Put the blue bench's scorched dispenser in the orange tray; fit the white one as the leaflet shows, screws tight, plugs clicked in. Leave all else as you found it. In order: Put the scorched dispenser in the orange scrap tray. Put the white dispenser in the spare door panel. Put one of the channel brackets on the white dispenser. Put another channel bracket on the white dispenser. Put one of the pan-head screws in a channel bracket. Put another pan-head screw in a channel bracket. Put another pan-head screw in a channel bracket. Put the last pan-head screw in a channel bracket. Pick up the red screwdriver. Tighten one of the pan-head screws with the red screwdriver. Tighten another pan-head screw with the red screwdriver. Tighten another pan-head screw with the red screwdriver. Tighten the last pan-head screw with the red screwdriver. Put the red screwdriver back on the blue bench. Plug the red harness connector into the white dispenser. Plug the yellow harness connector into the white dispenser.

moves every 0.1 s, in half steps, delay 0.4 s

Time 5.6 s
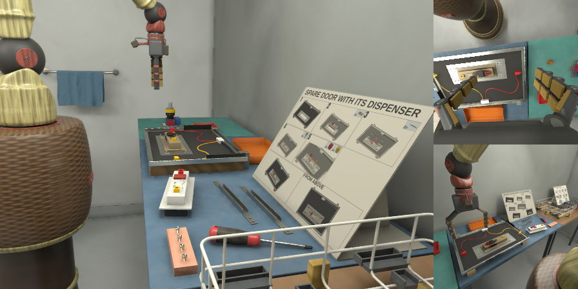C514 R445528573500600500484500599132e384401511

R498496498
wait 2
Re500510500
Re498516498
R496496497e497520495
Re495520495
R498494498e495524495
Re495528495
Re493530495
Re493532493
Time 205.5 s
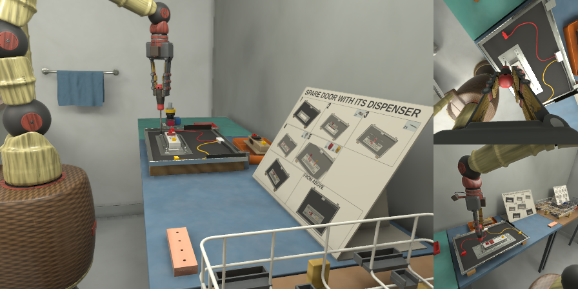C514 R450530564500600500596500472030e372439498

R498496500500378500500
R496496499502378500500
R496496497502380500500
R496496497500380500500
R496496497500378500500
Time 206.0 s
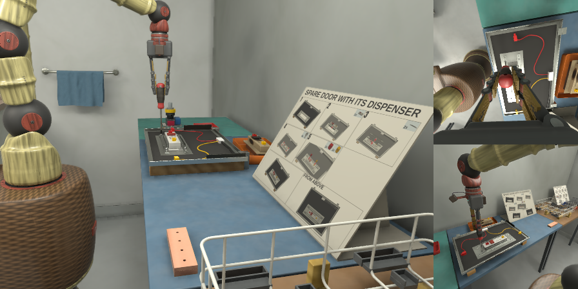C514 R450529564500600499597500523030e372439498

R496496497500378500500
R497496495500380500500
R497496495500380500500
R497496495500378500500
R497496495500378500500
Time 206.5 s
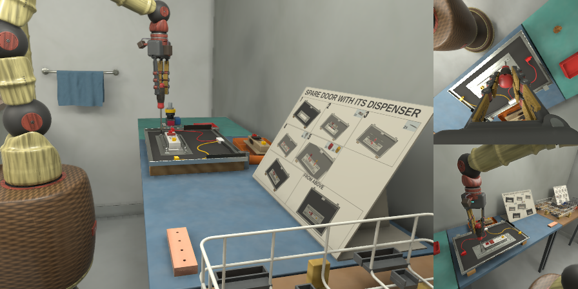C514 R450529564500600500526500597030e372439498

R497496495500378498500
R499496496500380498500
R499496496500380500500
R498496498500378500500
R500496498500378500500
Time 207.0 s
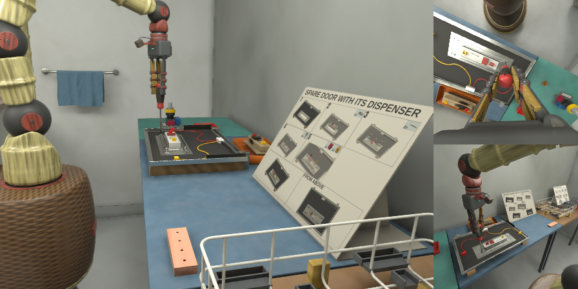C514 R449529564499600500428500569030e371439497

R499496496500378498500
R499496496500380498500
R499496496500380500500
R500496498500386500500
R500502498500426500500
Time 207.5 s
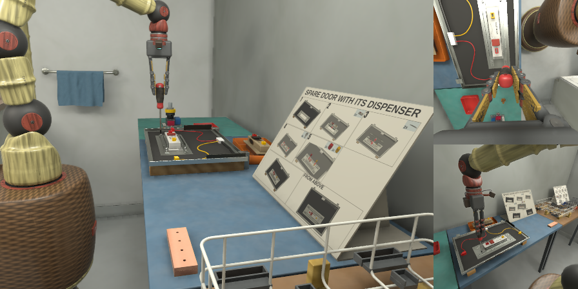C514 R449529564500600500405500469030e371439497

R498508498500478500500
R496506497500542500500
R496500497500590500500
R496500497500616500500
R496500499502622500500
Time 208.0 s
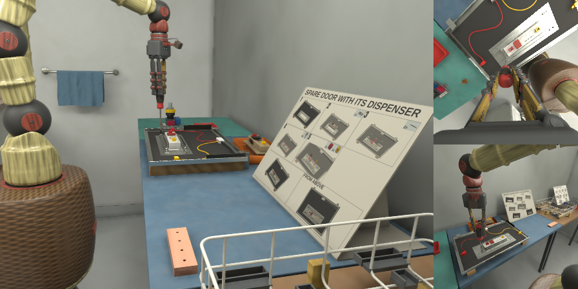C514 R450529564500600500469500405030e371439497

R496500499502622500500
R496500499502620500500
R498500500502620500500
R498500500502622500500
R498500500504622501500
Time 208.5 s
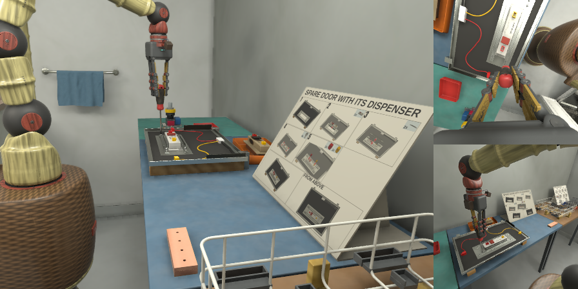C514 R449530564501600500414500449030e371439497

R498500500504622501500
R498500500504622501500
R500500500502620500500
R500500500502620500500
R500500500502622498500
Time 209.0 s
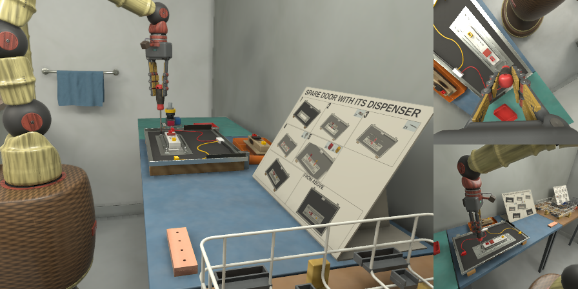C514 R449530564500600499414501551030e372439498

R498500498504622499500
R500500498504622499500
R500500498502622498500
R500500498502622498500
R500500498502620498500
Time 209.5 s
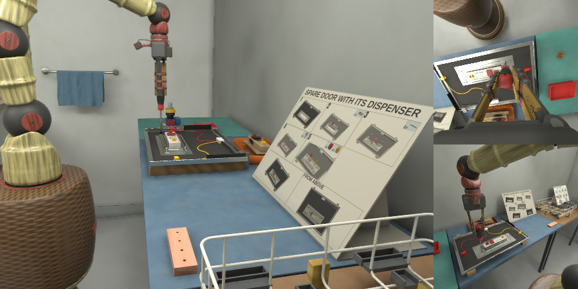C514 R450530564500600499503501600030e372439498

R501500496502620498500
R500500498502622498500
R500498498502614498500
R498492498500574498500
R498486498502522498500
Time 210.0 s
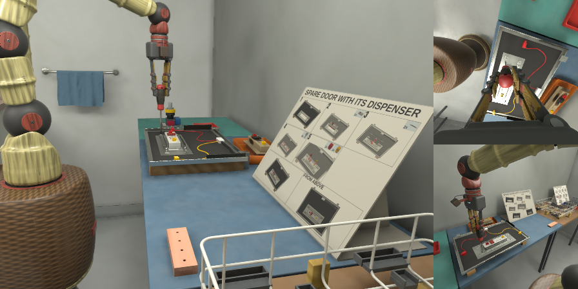C514 R450530564500600499589501545030e372439498

R498486498502458498500
R498490498500408500500
R498496498498384500500
R498496500500380500500
R496496499500380500500
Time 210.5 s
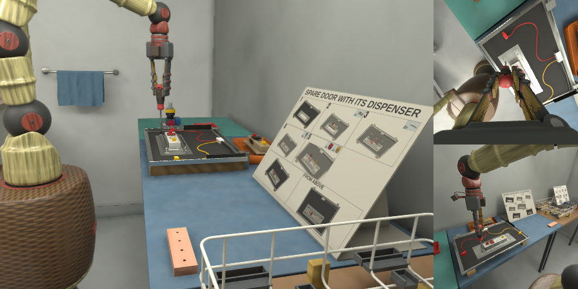C514 R450529564500600500596500473030e372439498

R496496497500378500500
R496496497500378500500
R496496497500378500500
R496496497500380500500
R496496497500380500500
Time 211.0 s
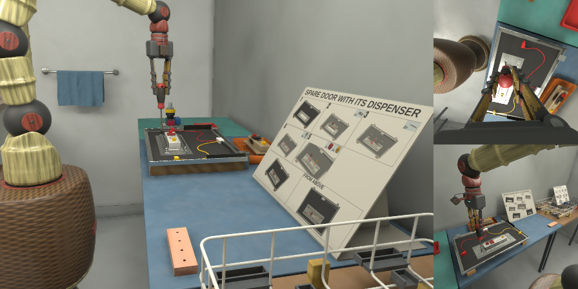C514 R450529564500600500579500562030e372439497

R497496495500378500500
R497496495498378500500
R497496495498378500500
R496496497500380500500
R499496496500380500500
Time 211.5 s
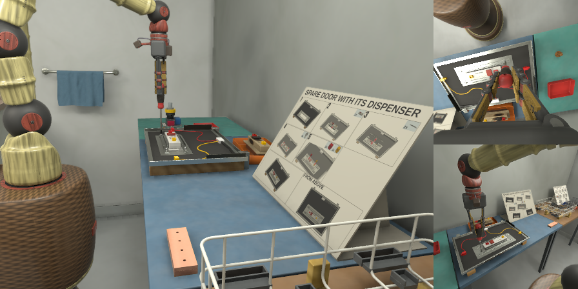C514 R449529564500600500484500599030e371439497

R499496496500378500500
R499496496500378500500
R499496496500380500500
R501496496500380500500
R501496496500378500500
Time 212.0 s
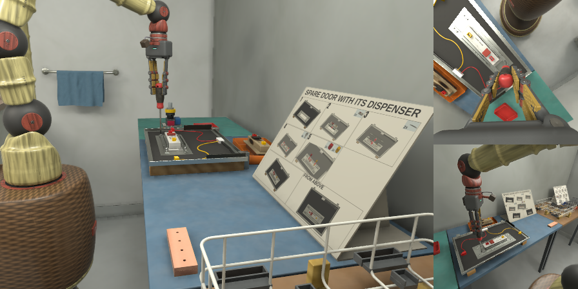C514 R449529564500600500406500533030e371439497

R500496498500378500500
R498498498500386500500
R498502498500426500500
R498508498502470500500
R498506498
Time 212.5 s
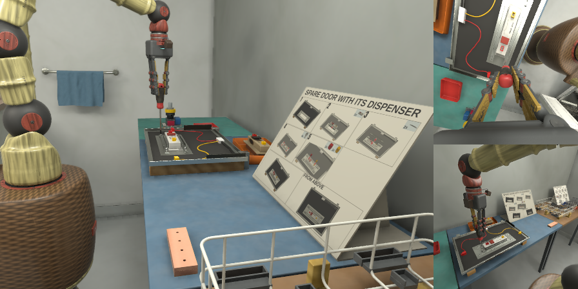C514 R450529564500600500426500433030e372439497

hold
hold
R496500497500548500500
R496500497500596500500
R496500497502620500500
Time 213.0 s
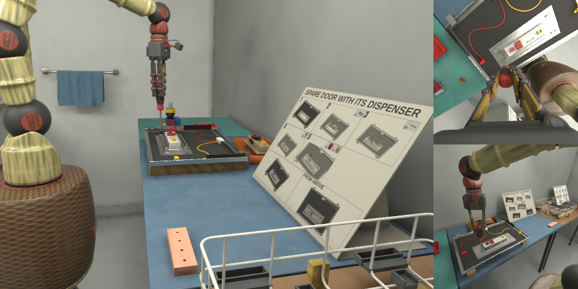C514 R450530564500600500472500404030e372439497

R496500499502622500500
R496500499502622500500
R496500499502622500500
R498500500502622500500
R498500500504624501500
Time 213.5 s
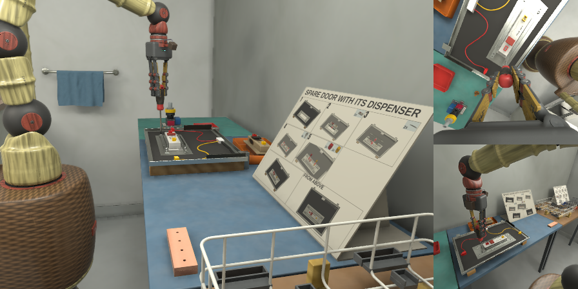C514 R450530564501600500427500431030e371439497

R498500500504624501500
R498500500504624501500
R498500500504622501500
R500500500504622501500
R500500500504622501500
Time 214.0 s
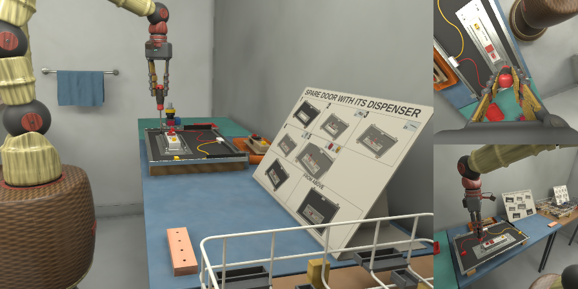C514 R449530564501600499405501531030e372439498

R500500500504624499500
R500500500502624498500
R500500500502622498500
R500500498504622499500
R500500498504624499500
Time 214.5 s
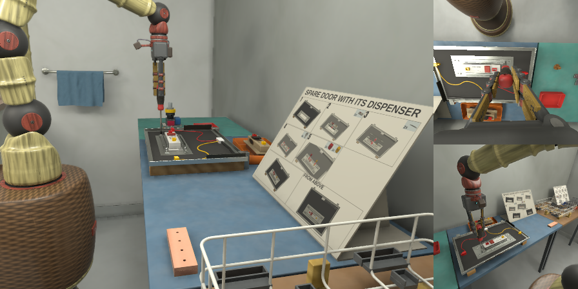C514 R450530564500600499481501598030e372439498

R500500498502624498500
R500500498502622498500
R500500498502622498500
R499498496502616498500
R499492496502576498500
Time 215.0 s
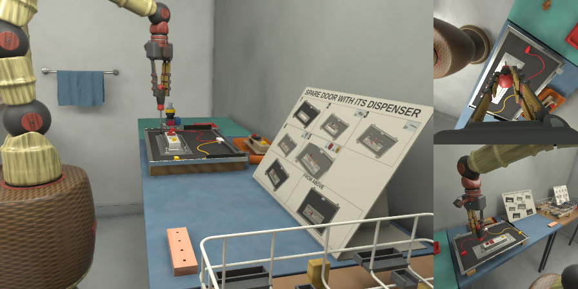C514 R450530564500600499577501563030e372439498

R498486498502524498500
R498486500502458498500
R498492500500408500500
R498496498500384500500
R498496498500380500500
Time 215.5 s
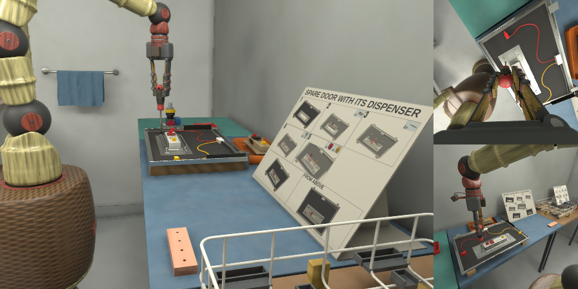C514 R450530564500600500597500474030e372439498

R496496497500380500500
R496496499500380500500
R496496499500378500500
R496496497500378500500
R497496495500378500500
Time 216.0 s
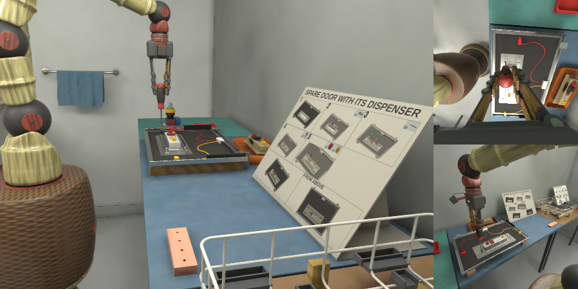C514 R450529564500600500590500544030e372439498

R497496495500380500500
R496496497500380500500
R496496497500378500500
R497496495500378498500
R499496496500378498500
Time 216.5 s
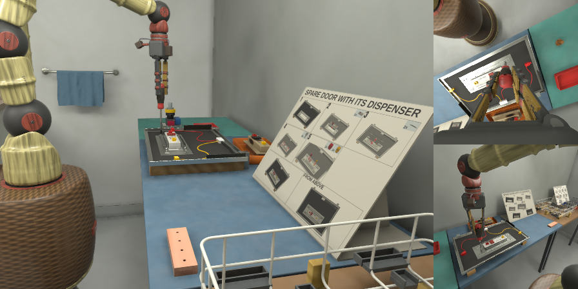C514 R449529564500600500505500600030e372439497

R499496496500380500500
R499496496500380500500
R499496496500380500500
R499496496500378498500
R499496496500378498500
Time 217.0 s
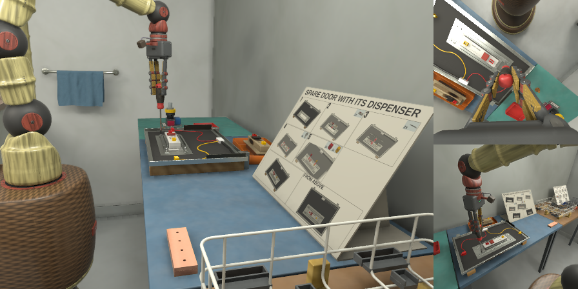C514 R449529564500600500415500552030e371439497

R499496496500378500500
R500496498498378500500
R500496498500386500500
R498502498500426500500
R499508496500478500500
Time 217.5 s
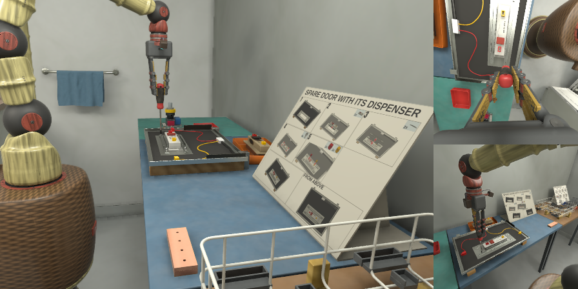C514 R449529564500600500413500450030e371439497

R496506497500542500500
R496500497500592500500
R496500499502616500500
R496500499502620500500
R496500499502622500500
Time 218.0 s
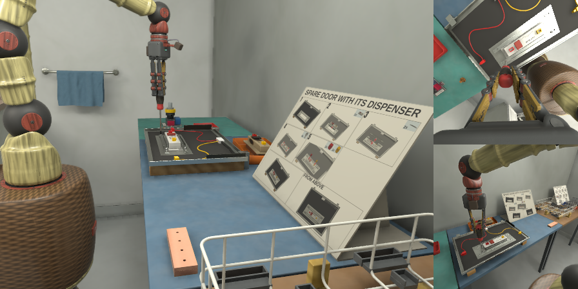C514 R450530564500600500470500405030e372439497

R496500499502622502500
R498500500502622500500
R498500500504620501500
R498500500504620501500
R498500500504622501500
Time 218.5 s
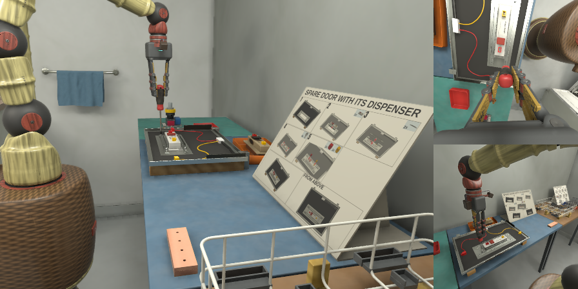C514 R449530564501600499405501468030e371439497

R498500502504622501500
R498500500504622501500
R500500500504622501500
R500500500504622501500
R500500500502620498500
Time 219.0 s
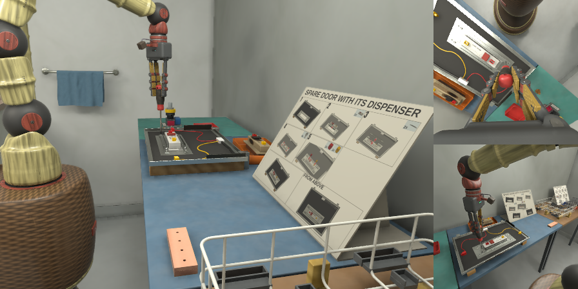C514 R449530564500600499426501568030e372439498

R500500500502620498500
R500500498504622499500
R500500498504622499500
R500500498502622498500
R500500498502620498500
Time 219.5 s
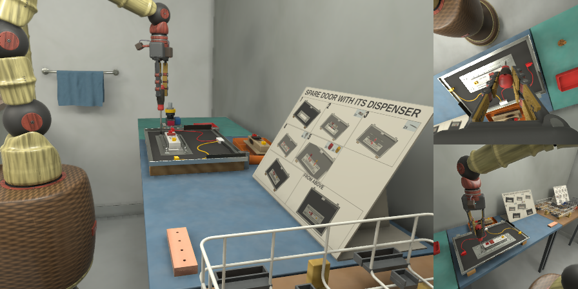C514 R450530564500600499524501597030e372439498

R500500498502620498500
R499500496502614498500
R498500498502574498500
R498500498502530498500
hold
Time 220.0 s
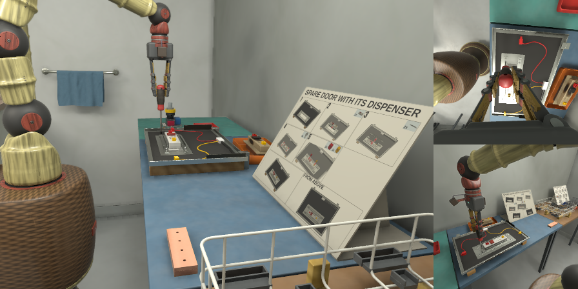C514 R450530564500600499597501525030e373439498

hold
R500492498
R500486498502492500500
R498486500502452500500
R496492499500408498500
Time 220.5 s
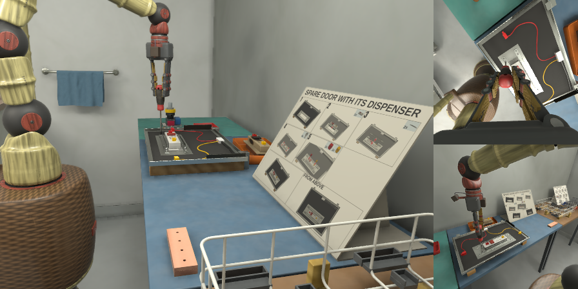C514 R450530564500600499596500471030e372439498

R496496499500384498500
R496496497500380500500
R496496497500380500500
R498496498500380500500
R496496497500378500500
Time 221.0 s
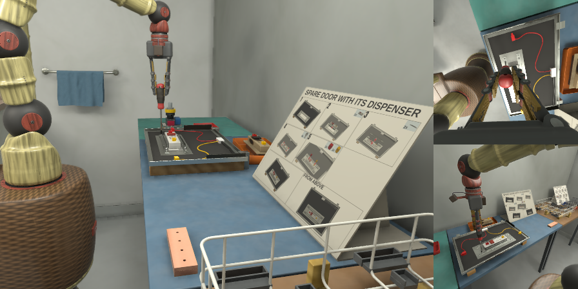C514 R450529564500600500599500513030e372439498

R496496497500378500500
R496496497500378500500
R496496497500380500500
R496496497500380500500
R497496495500378500500
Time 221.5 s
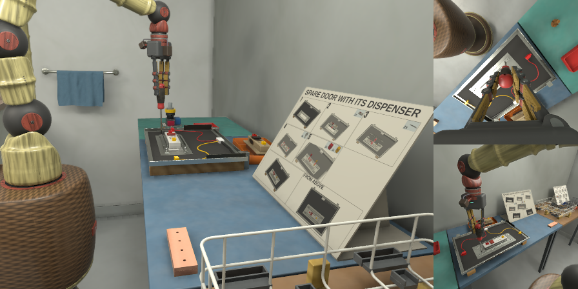C514 R450529564500600500536500593030e372439498

R497496495500378500500
R499496496500378498500
R499496496500380498500
R499496496500380500500
R499496496498378500500
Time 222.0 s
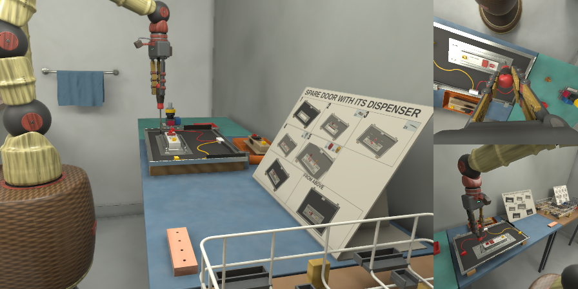C514 R449529564500600500435500576030e372439497

R499496496500378500500
R499496496500378500500
R499496496500380500500
R500496498500380498500
R500496498500386498500
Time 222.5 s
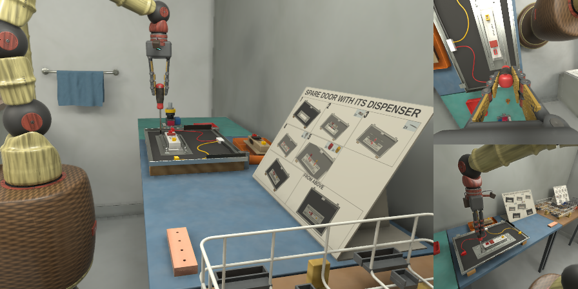C514 R449529564500600500402500480030e372439497

R498502498500426500500
R498508498500478500500
R498506498500542500500
R496500497502590500500
R496498497502616500500
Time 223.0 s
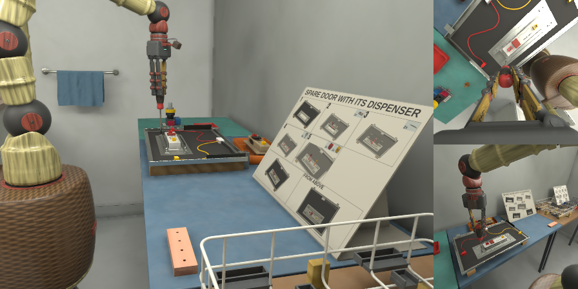C514 R450529564500600500466500406030e371439497

R496498499502620500500
R496498499502622500500
R496498499502622500500
R496498499504622501500
R498498500504620501500
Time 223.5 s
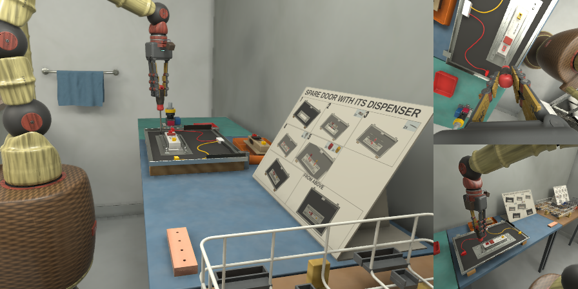C514 R450530564501600500420500440030e371439497

R498498500504620501500
R498498502504622501500
R498498502504622501500
R498498500504622501500
R500498500504622501500
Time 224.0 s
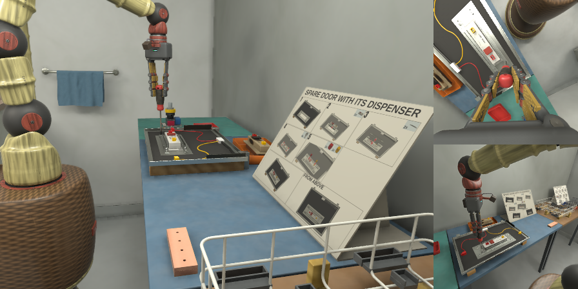C514 R449530564501600499409501541030e371439497

R500498500504622501500
R500498500504620499500
R498498500504620499500
R500498498504620499500
R500498498504622499500
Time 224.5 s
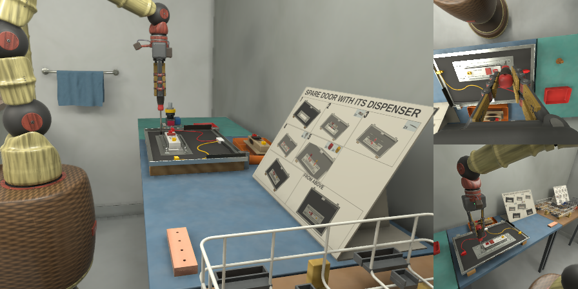C514 R449531564500600499493501600030e372439498

R500498498504622499500
R500498498502622498500
R500498498502620498500
R498498498502614498500
R498492498502574498500
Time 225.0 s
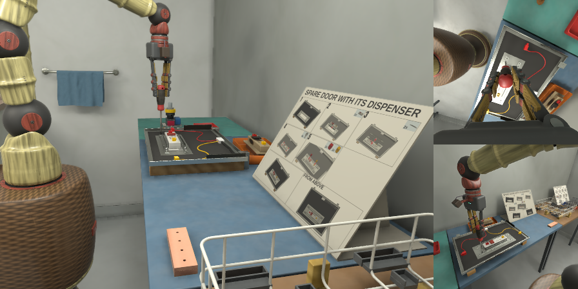C514 R450531564500600499584501554030e373439498

R498486498502522498500
R498486498502458498500
R496492497500408500500
R496496497500384500500
R498496500500380500500
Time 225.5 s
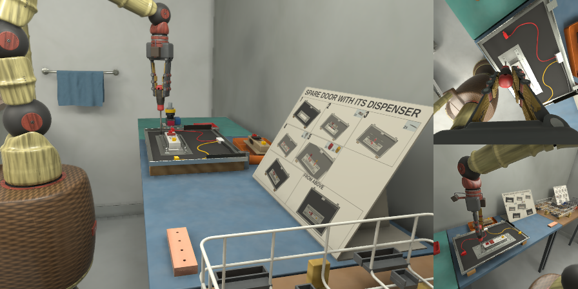C514 R450530564500600499596500472030e372439498

R498496500500380500500
R496496499500378500500
R496496497500378500500
R496496497500378500500
R497496495500380500500
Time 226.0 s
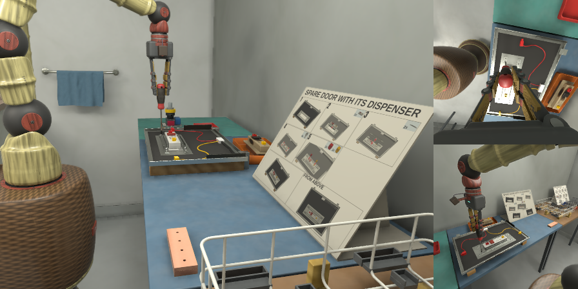C514 R450529565500600500585500553030e372439498

R496496497500380500500
R497496495500378500500
R497496495500378500500
R497496495500378500500
R497496495500380500500
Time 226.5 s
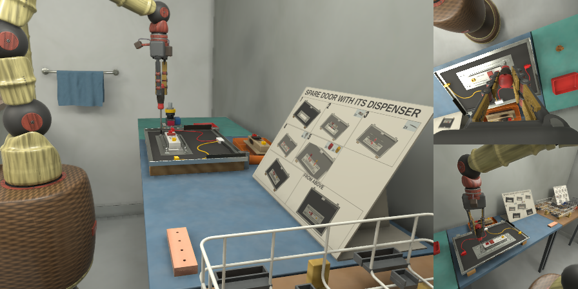C514 R449529564500600500494500600030e372439498

R499496496500380498500
R499496496500378498500
R499496496500378500500
R498496498500378500500
R500496498500380500500
